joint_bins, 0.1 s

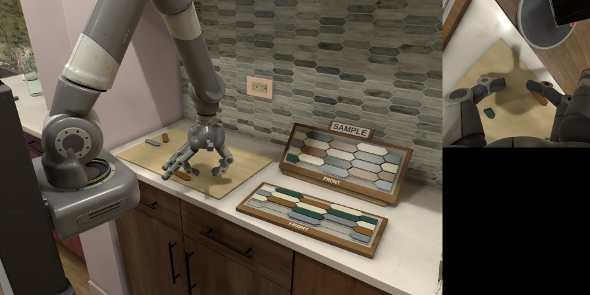R joints 18 25 25 131 -24 36 -138, 438 46 52, -6 4 -100, -84 53 7, 37, tips 0 -32 158, 30 124 157, 0 29 160, -30 125 157. Torso joints 847. Base. Camera -142 -779 620, 56 71 -43, 78 -63 -3

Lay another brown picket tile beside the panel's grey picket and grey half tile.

122 129 134 128 120 130 118 62 128 128 128 128 128 128 128 128 128 128 128 128 128 128 128 128
